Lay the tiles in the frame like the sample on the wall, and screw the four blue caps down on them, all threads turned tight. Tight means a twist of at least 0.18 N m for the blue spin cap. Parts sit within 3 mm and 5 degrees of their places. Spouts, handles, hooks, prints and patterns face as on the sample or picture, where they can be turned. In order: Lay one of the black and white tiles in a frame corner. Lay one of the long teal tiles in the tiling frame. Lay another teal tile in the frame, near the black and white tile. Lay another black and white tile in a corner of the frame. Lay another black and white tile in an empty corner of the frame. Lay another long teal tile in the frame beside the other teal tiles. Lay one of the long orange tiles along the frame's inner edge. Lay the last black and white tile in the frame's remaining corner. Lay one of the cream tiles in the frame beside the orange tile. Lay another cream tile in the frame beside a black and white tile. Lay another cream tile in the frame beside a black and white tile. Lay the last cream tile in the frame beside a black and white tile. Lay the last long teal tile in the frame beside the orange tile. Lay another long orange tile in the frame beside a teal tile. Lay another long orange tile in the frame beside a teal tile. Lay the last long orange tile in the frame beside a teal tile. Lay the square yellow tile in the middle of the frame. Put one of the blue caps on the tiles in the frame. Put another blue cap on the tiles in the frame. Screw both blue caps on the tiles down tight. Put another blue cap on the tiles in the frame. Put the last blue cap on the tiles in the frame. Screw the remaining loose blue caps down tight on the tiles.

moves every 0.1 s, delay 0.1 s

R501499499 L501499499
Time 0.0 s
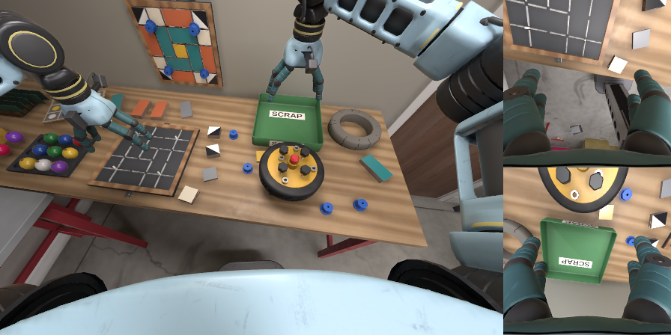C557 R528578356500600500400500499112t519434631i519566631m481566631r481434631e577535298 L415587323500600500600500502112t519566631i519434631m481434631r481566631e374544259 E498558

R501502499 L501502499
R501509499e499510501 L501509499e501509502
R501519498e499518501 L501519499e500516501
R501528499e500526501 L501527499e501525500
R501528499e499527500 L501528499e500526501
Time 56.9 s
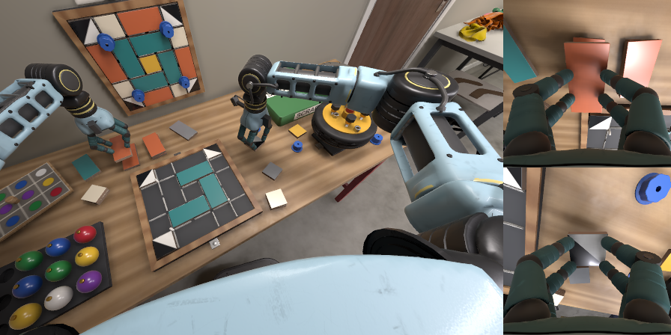C557 R501614348500600500567500574032t519477631i519525631m481525631r481477631e570553314 L388614346500600500586500550032t519523630i519475631m481475631r481523631e389556269 E486557

hold
hold
hold
Lt500484495i500526490m500526490r500474490
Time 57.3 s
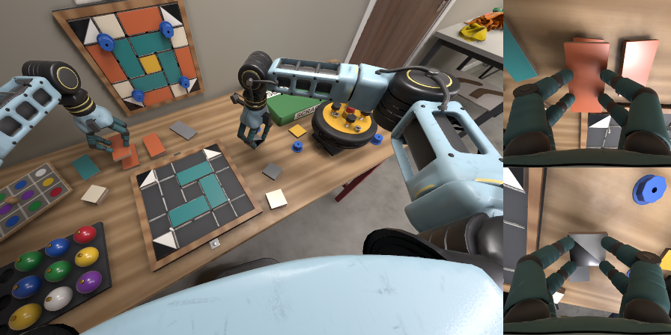C557 R501613348500600500567500574032t519477631i519525631m481525631r481477631e570553314 L388613346500600500586500550032t519523630i519475631m481475631r481523631e389556269 E486557

hold
B496499500
B485495502
B473492503
B469491503
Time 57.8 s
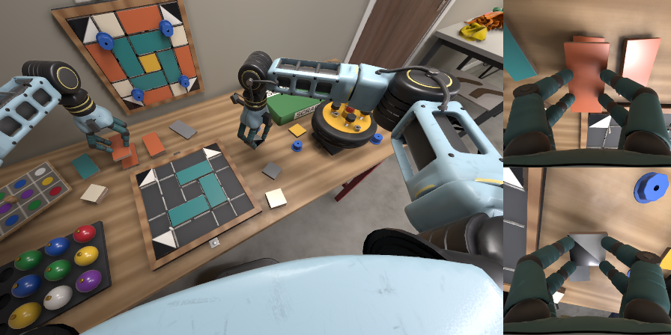C557 R502614347501600499567500574032t519477631i519525631m481525631r481477631e571552312 L389614345500600499586500550032t519523631i519475631m481475631r481523631e390556267 E486557

Lt500485495i500525491m500525491r500475491 B477493502
hold
hold
hold
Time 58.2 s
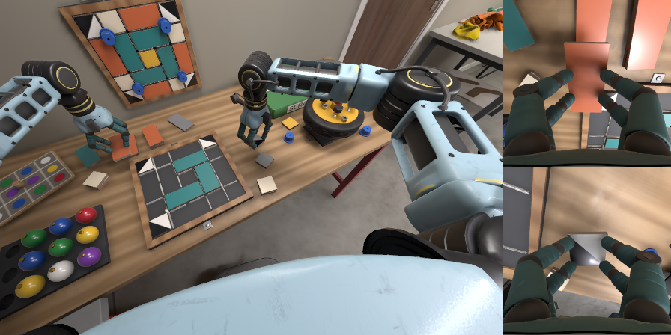C556 R501612350500600501567499574032t519477631i519525631m481525631r481477631e568553317 L388612347500600501586500550032t519523630i519475631m481475631r481523631e388557272 E486557

hold
hold
hold
hold
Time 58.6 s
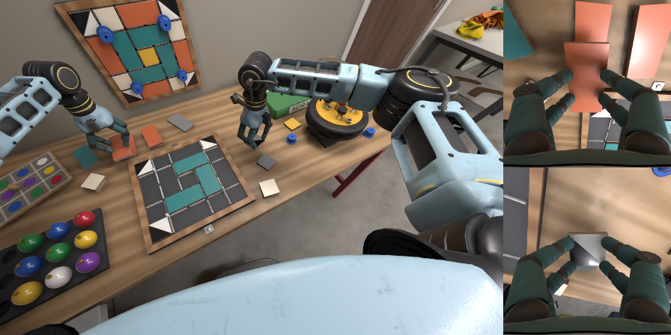C557 R501613348500600500567500574032t519477631i519525631m481525631r481477631e570552313 L389614345500600500587500550032t519523630i519475631m481475631r481523631e389556268 E486557

Li500524491m500524491r500476491
hold
hold
hold
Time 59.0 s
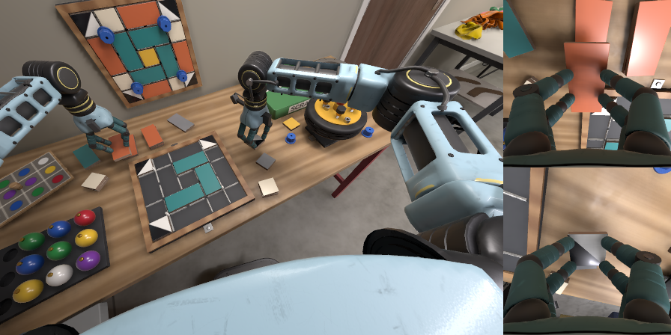C557 R501613348500600500567500574032t519477631i519525631m481525631r481477631e570553314 L388614346500600500586500550032t519523630i519475631m481475631r481523631e389556268 E486557

hold
hold
R499500496500497500500 L504499495
R497500490500492500500 L509499490
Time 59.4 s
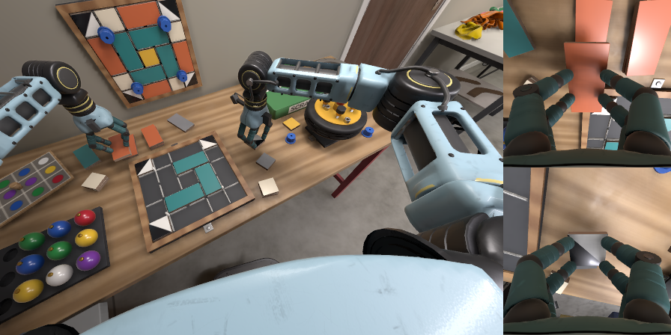C557 R501613348500600500567500574032t519477631i519525631m481525631r481477631e570553314 L388613346500600500586500550032t519523630i519475631m481475631r481523631e389556269 E486557

R494499480500484500500 L518497480500501500500
R491498470500475500500 L526496470
R487496459500467500500 L536495459500502500500
R484496452500461500500 L543495451500502500500
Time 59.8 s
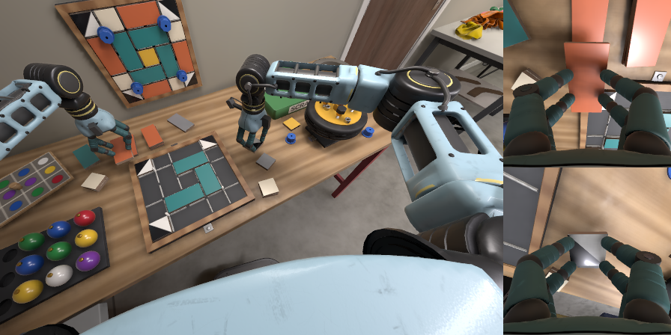C557 R499613343500600500556500583032t519477631i519525631m481525631r481477631e570553313 L393613341500600500587500550032t519523630i519475631m481475631r481523631e385557264 E486557

R482497447500458500500 L548499447
R482499445500456500500 L549504445499502499500e484502471
R482503444499456500500 L546509449499502499500e488501477
R482508445499456500500 L540512456499502499500
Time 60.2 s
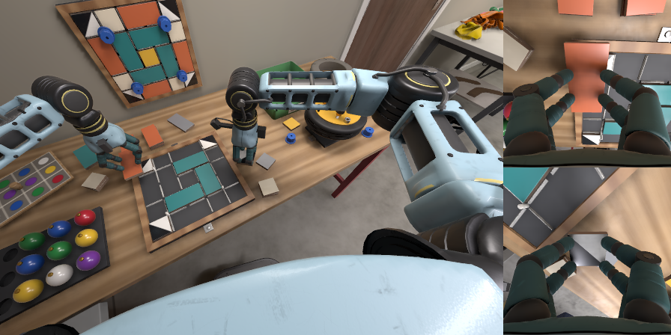C557 R494612329501600501516499599032t519477631i519525631m481525631r481477631e569552314 L406613326499600501588500548032t519523630i519475631m481475631r481523631e378557254 E486557

R484511450499459500500 L530511466
R486511457499463500500 L521508476
R490509468499472501500 L513504486
R493507478499480501500
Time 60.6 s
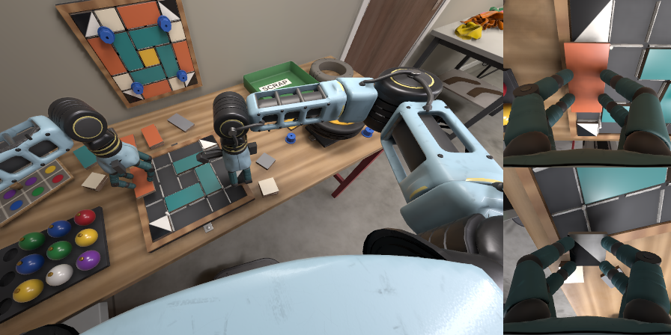C557 R488615313500600501471500596032t519477631i519525631m481525631r481477631e564554315 L416616314500600500589500547032t519523630i519475631m481475631r481523631e376558249 E486557

R497504487
R499502493500494500500
R500500497500498500500
hold
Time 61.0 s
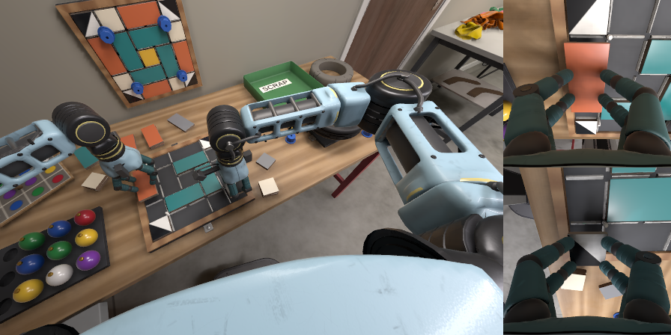C557 R486617308500600500454500589032t519477631i519525631m481525631r481477631e561555315 L417617313500600500589500546032t519523630i519475631m481475631r481523631e375558249 E486557

hold
R502504499 L501504500
R503509499 L501508500
R503514499 L501514500
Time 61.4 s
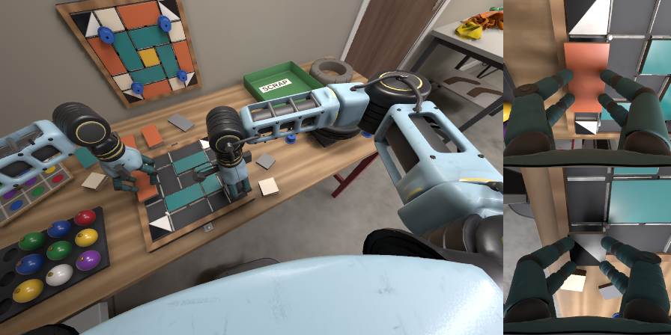C557 R486618307500600500454500589032t519477631i519525631m481525631r481477631e561555316 L417618313500600500589500546032t519523630i519475631m481475631r481523631e375558249 E486557

R502516499 L501516499
R501516499 L501516499
R501514499 L501513499
R501510499 L501510499
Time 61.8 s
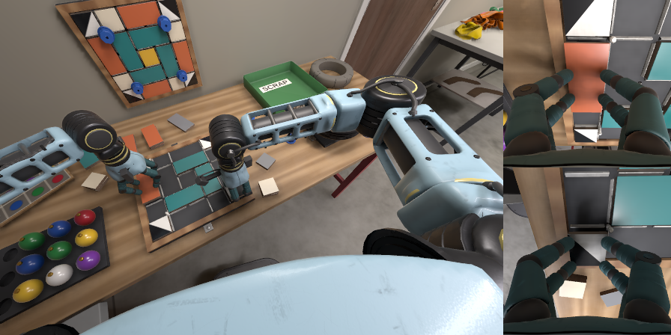C557 R486623307500600500454500589032t519477631i519525631m481525631r481477631e561557315 L417623313500600500589500546032t519523630i519475631m481475631r481523631e376560249 E486557

R501506499 L501506499
R501503499
hold
hold
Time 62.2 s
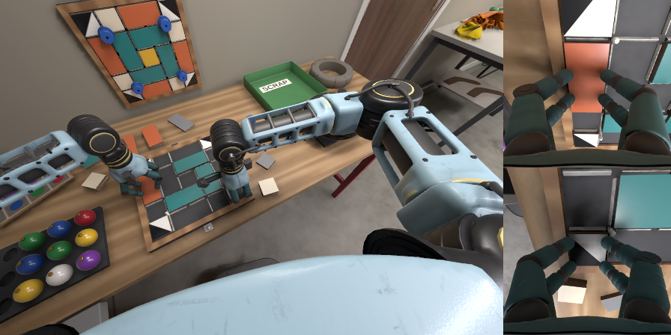C557 R486625307500600500454500589032t519477631i519525631m481525631r481477631e561558315 L417625313500600500589500546032t519523631i519475631m481475631r481523631e376561249 E486557

Ri500480493
R501499499t500509497i500485496m500485496r500513496 Lt500490497i500518494m500518494r500483494
R501498499t500501499i500496499m500496499r500503499 L501499499t500499499i500505498m500505498r500495498
R501497499t500495500i500503500m500503500r500495500 L501497499t500505500i500497500m500497500r500505500
R501494500t500494500i500504500m500505500r500494500 L501494499t500506500i500495500m500495500r500506500
R502489500t500493500i500505500r500493500 L500489500500501500500t500506501i500494501m500494501r500507501
R507477500500501500500t500497500r500496500 L496478500500503500500t500503501i500496501m500496501r500504501
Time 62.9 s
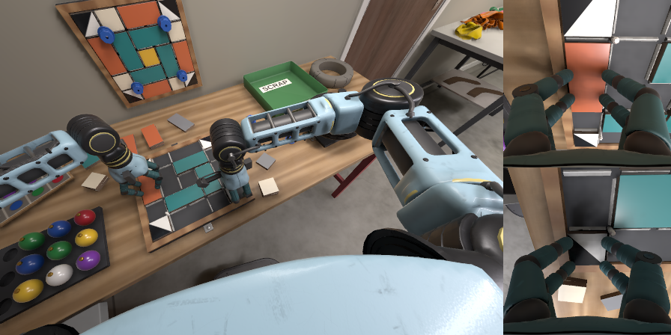C557 R486624307500600500454500589036t519474631i519526631m481526631r481474631e561558315 L417624313500600500589500546036t519527630i519474631m481474631r481526631e376561249 E486557

R515468502500503500500i500502500m500501500 L489468501500506500500i500499500m500499500r500501500
R533469505500507500500 L471467502500512500500t500499500
R551478508500510500500 L453473504500517500500t500499500
R559490510500512500500r500500501 L439482505500523500500
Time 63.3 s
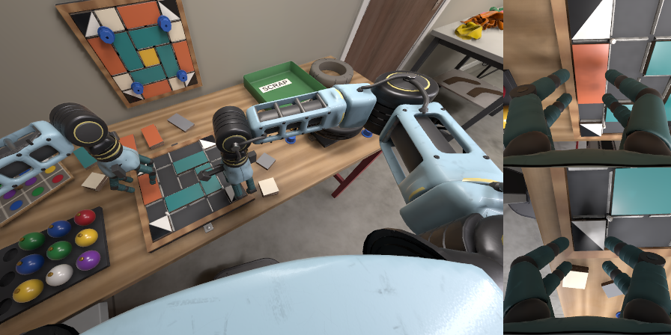C557 R492615308500600500458500591043t519471631i519529631m481529631r481471631e570554314 L412615314500600500592500539042t519529631i519471631m481471631r481529631e374557246 E486557

R558498510500512500500e557494480 L432489506500527500500e494491484
R546503507500510499500 L429496506501530501500
R533504504500508499500 L428502506501531501500
R519503502 L433506505501530501500
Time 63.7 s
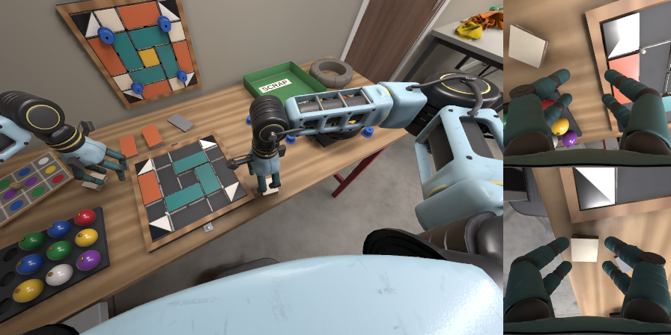C557 R507614311499600500468499595043t519471631i519529631m481529631r481470631e583553309 L394612316501600500599499516041t519529631i519471631m481471631r481529631e372556242 E486557

L442508504500527501500
L457507503500521501500
L471505502500515501500
L484503501
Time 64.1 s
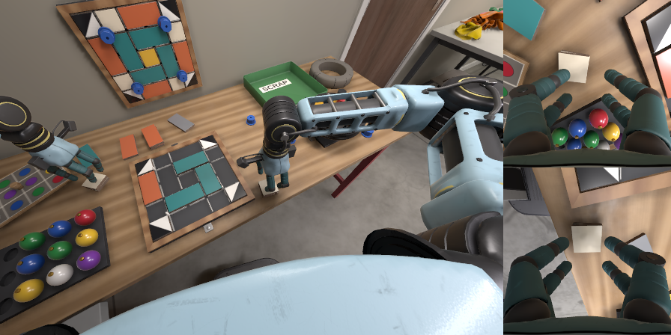C557 R511615312500600500472500596043t519471631i519529631m481529631r481470631e588553307 L375614318501600500599499486041t519529631i519471631m481471631r481529631e372556241 E486557

hold
hold
hold
hold
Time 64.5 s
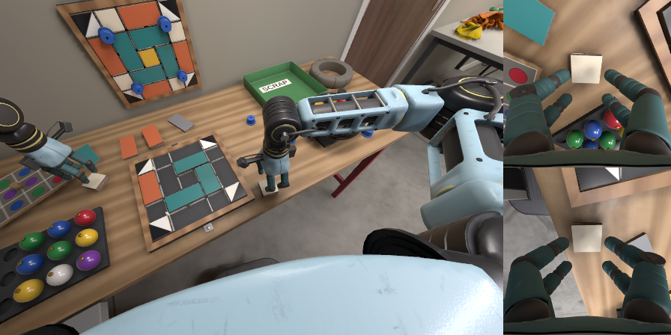C557 R511615312500600500472500596043t519471631i519529631m481529631r481470631e588553307 L371615318500600500598500479041t519529631i519471631m481471631r481529631e373556242 E486557

R501507499 L501507500501501500500
R501515499500499500500 L501514501501502500500
R501523500 L501522502500503500500
R501526500 L501525502
R501523500 L501522500
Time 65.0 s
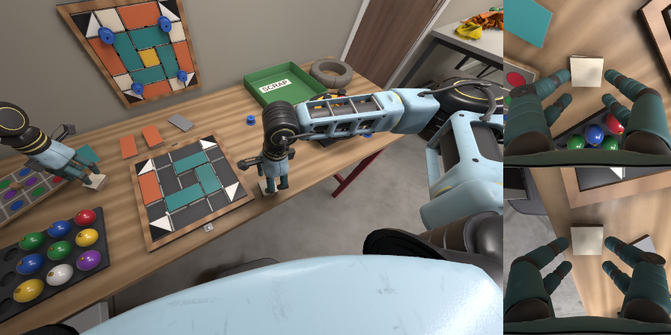C557 R512619312500600500471500596043t519471631i519529631m481529631r481470631e587554307 L371619319500600500597500477041t519529631i519471631m481471631r481529631e373557242 E486557

R501518499t500504500i500496500m500495500r500506499 L501517500t500495500i500505500m500505500r500495500
R501511499 L501511499
R500506499i500496500 L501506499t500495500m500505500
R500503499t500504500i500496500m500496500r500504500 Lt500497499i500504499m500504499r500496499
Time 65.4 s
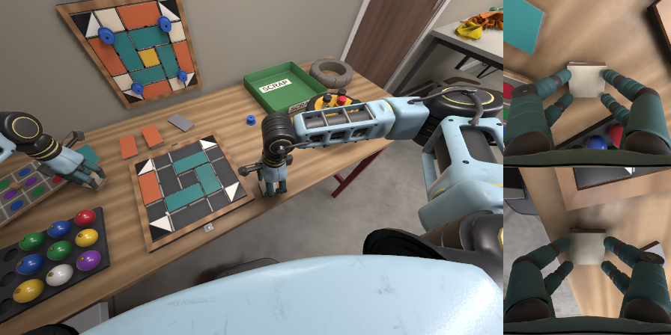C557 R512625312500600500471500596037t519474631i519527631m481526631r481475631e587557307 L371625319500600500597500476034t519525631i519475631m481475631r481525631e373559243 E486557

Rt500505499i500491498m500491498r500509498 Lt500489496i500516495m500517495r500484495
Rt500517495i500475491m500474491r500525491 Lt500482494i500527490m500527490r500473490
Rt500525489i500463481m500462480r500538480 L501502499500500500500t500481493i500529488m500529488r500472488
Rt500524490i500464482m500463481r500537481
Rt500522491i500466484m500465483r500535483 Li500528489r500473489
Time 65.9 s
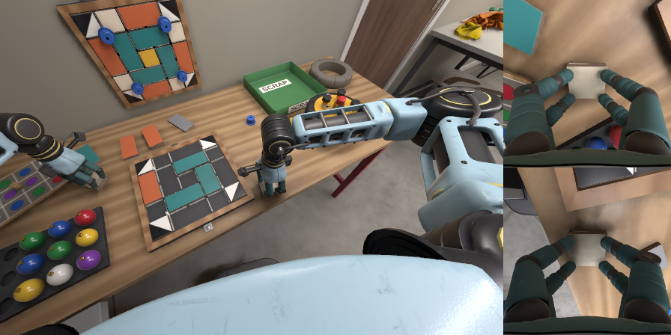C556 R511626312500600500471500596032t519476630i519524631m481524631r481476631e586557307 L370626320500600500597500476032t519524631i519476631m481476631r481524631e373560244 E486557

R501500499t500520492i500468486m500467485r500532485 L500501499m500528489
R501496499t500520493i500469487m500468486r500532486 L500496499
R500489500t500519493i500470487m500469486r500531486 L501489499
R498476501r500530487 L505475497500502500500
R493466505500499500500i500471488m500470487 L512462494501506500500t500482494e496485493
R479464514500497500500 L530458486500511500500
